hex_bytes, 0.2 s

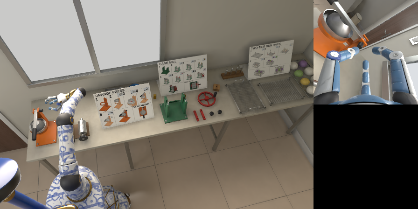R -761 1368 935, -93 31 -19, -31 -41 86, 38, tips 0 -27 146, 23 13 146, -24 14 147. Base. Camera 1621, 0 83 57, 100 0 0

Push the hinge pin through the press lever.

done
